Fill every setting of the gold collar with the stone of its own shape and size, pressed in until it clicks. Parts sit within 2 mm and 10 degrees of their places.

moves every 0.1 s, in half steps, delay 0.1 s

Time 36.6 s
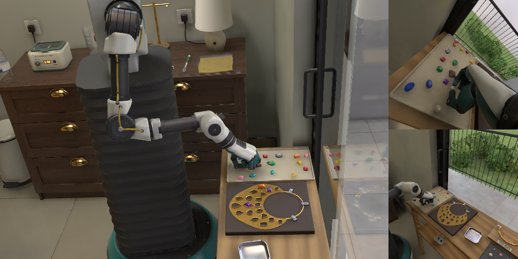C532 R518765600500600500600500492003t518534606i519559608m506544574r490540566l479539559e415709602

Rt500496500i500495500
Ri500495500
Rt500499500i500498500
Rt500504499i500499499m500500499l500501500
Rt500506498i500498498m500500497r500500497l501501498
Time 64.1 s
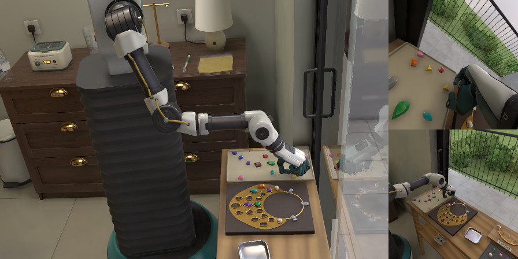C532 R557762583499600500599501483010t517529607i518565608m506544574r490540566l479539559e455705601

R500498506
hold
hold
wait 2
R498498500
hold
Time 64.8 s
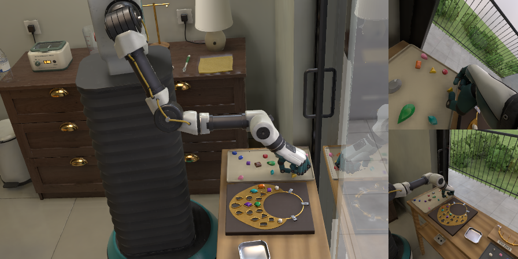C532 R558762585499600500599501484010t517529607i518565608m506544574r490540566l479539559e456705604

hold
hold
R498506502
R498514502
R496514502
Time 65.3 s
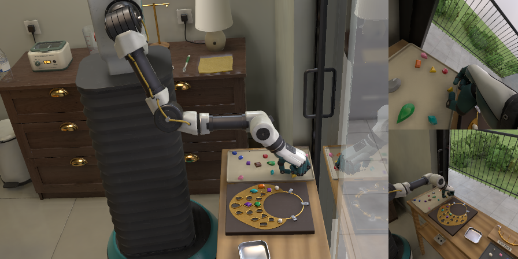C532 R558763584499600500599501484010t517529607i518565608m506544574r490540566l479539559e456705604

hold
hold
hold
Rt500505500i500495500
hold
Ri501495500
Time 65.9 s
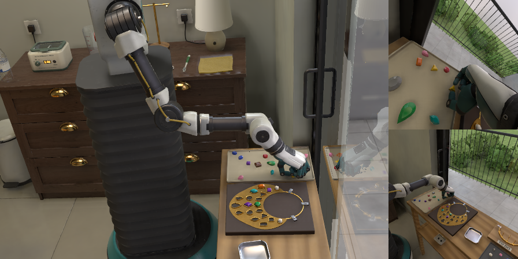C532 R558765584499600500599501484005t517533607i518561608m506544574r490540566l479539559e456705604

Ri501495500
Rt500498499i500499499
Rt501501498i500497498m500499498r500500498l500500499
R500494502m500500497r500500497l501500497
R500480502t501503499i501496499m500500497
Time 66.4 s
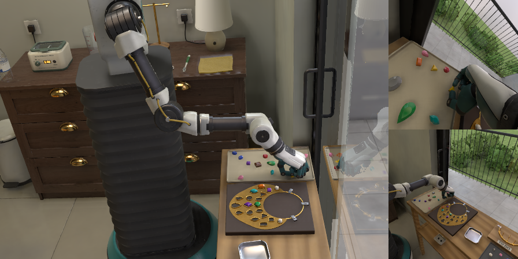C532 R558765584499600500599501484004t517532606i518559607m506544573r490540565l479539559e456705604

R496464498t500503499m500500497r500500497l501500497
R478456482m500500497r500500497
R456460464500498500500m500500497l500500498
R430474440500496500500m500500497r500500497l500500498
R410486422500492500500
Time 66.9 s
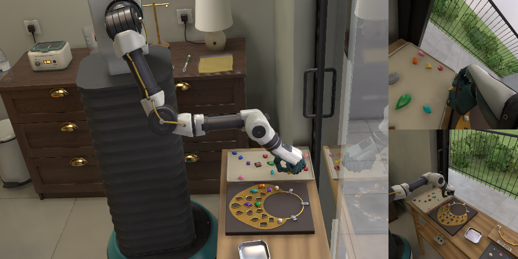C532 R553758580499600500599500485004t517533607i519559608m506544568r490540561l479539555e452705598

R400496414500492500500m500500497r500501498l500501498
R402498418502492500500
R422500436502494500500
R446502456500496500500m500501499r500502499l500501499
R474508480
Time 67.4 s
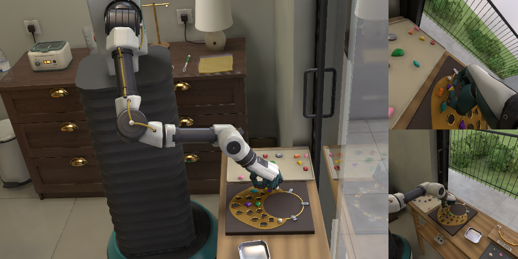C532 R531758561500600500600500491004t517533607i519559608m506544565r490541558l478540553e430693574

R490514494
R500512502
hold
hold
hold
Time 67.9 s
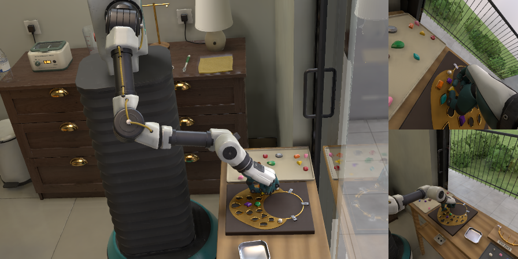C532 R529760559500600500600500491004t517533607i519559608m506545564r490542557l478541552e428691572

R498498498500508500500
R498500496500516500500
R498502498500514500500
hold
R500500502t500504498i500495498
hold
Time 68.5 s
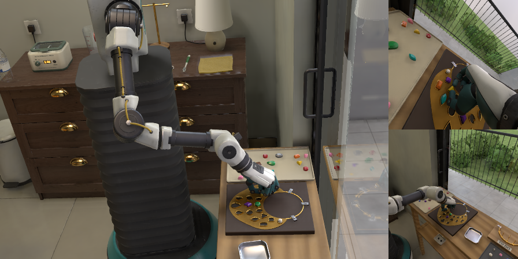C532 R529761559500600500599500484004t517533607i519559608m506545564r490542557l478541552e428693573

hold
hold
Rt500502499i500497499
Rt500500499i500499500
Rt500497501i500502500
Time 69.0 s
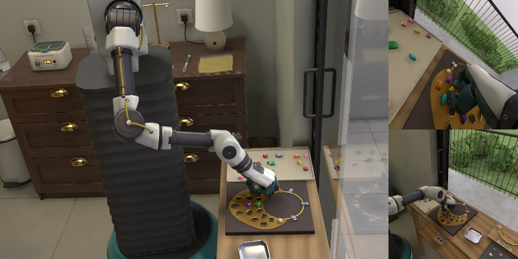C532 R529761559500600500599500484004t517533607i518559608m506545564r490542557l478541552e428693574

Rt500495501i500505500
Ri499506500
Rt500498499i499505499m500499504r500500502l500500502
Rm500499507r500500504l501497503
Ri500501500m500499507r500499503l501498505
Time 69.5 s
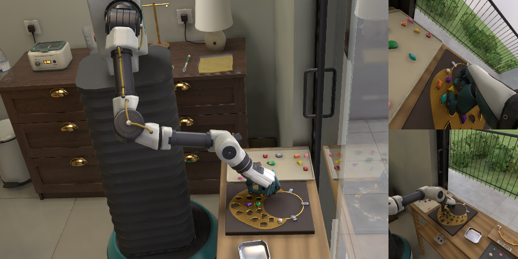C532 R529761559500600500599500484011t517528607i517565608m506544566r490542559l478541553e428693574

R500492502m500500505r500499502l500500503
R500484502m500500503r500500502l500500503
R496482516500496500500m500500502r500500502l500500503
R490486538500492500500l500500502
R482492570500484500500r500500502l500500502
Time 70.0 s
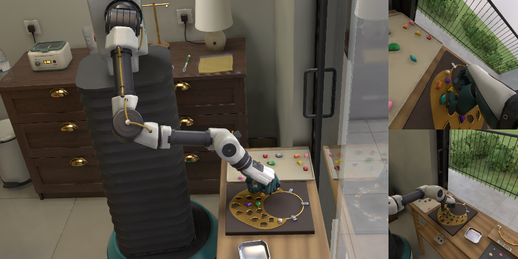C532 R529759560500600500599500485011t517528606i517566608m506543573r490541563l478539558e427692572

R476494598500476500500
R471498616500472500500r500500502
R469498620500470500500r500499501
R469498622500470500500
R471496622500470500500r500499501
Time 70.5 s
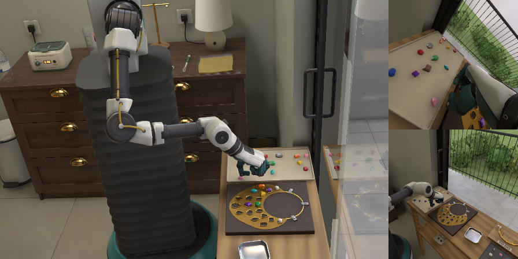C532 R523758584500600499600500505011t517528606i517566608m506543574r490541565l478539560e420697579

R471500622500470502500
R471508620502470502500
R475514608502474500500
R480520582502480500500
R488516550500488500500
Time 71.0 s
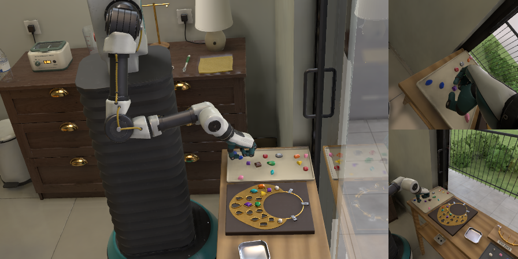C532 R516760612500600500596500528011t517528606i517566608m506543574r490540566l478539560e414708599

R494510522
hold
hold
hold
hold
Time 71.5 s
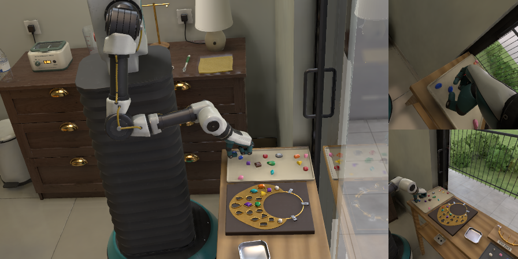C532 R514762616500600500595500532011t517528606i517566608m506543574r490540566l478539560e413710605

hold
R502498502
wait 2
R502510502
R502518504500498500500
R502516504
hold
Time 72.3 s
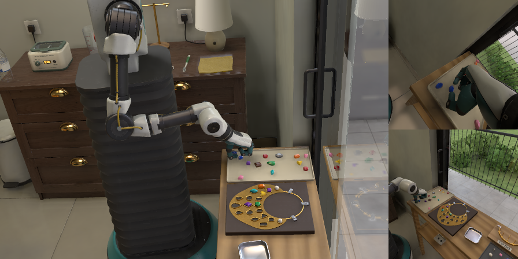C532 R515764616500600500595500532011t517528606i517566608m506543574r490540566l478539560e413710606

hold
hold
Rt500505500i500495500
hold
Ri501495500
Ri501494500
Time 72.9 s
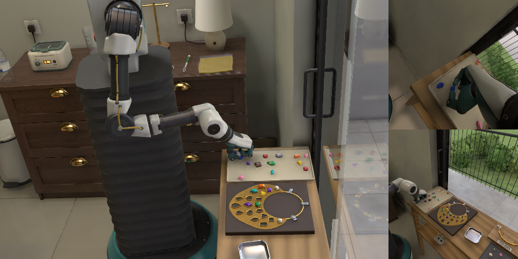C532 R515765616500600500595500533006t517532606i518562608m506543574r490540566l478539560e413710606

Rt500499499i500498498l501500499
Rt501501498i501496497m500500497r500500497l501500497
R500490502t501502498
R500474502t501504498m500500497r500500497l501500497
R504462488500504500500i500496499m500500497r500500497l501500497
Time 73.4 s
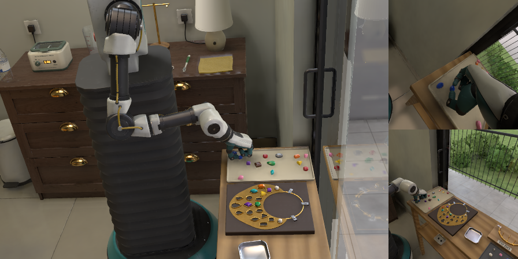C532 R515763616500600500595500533005t518532606i519560607m507544571r491540563l479539557e413710606

R508462462500512500500m500500497
R512470426500522500500t500503499m500500497r500500497l500500498
R518480396500530500500
R521488378500536502500m500500497r499501498l500501498
R523494372500538500500
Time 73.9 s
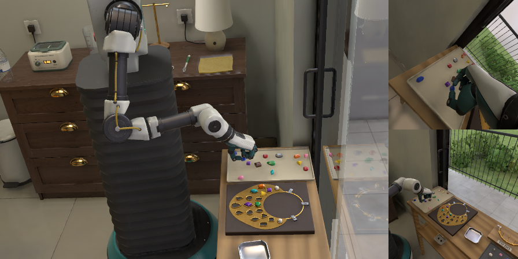C532 R517757601500600500598500518005t517532607i518560608m507544567r491540560l479539554e414705592

R523496372498538500500
R521498374498538500500m500501499r500501499l500501499
R523498372498538500500
R523500370498538500500
R519500386498534500500
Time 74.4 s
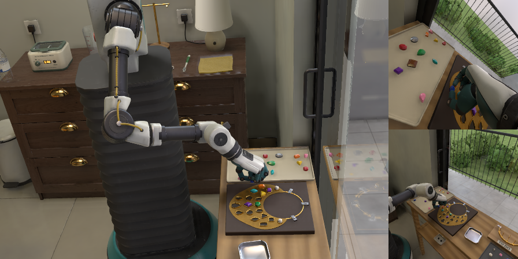C532 R523757569500600500599500486005t517532607i518560608m507544564r490541558l479541552e419692573

R514502416498526500500
R508504452500516500500
R504512482
R502512498
R500508504
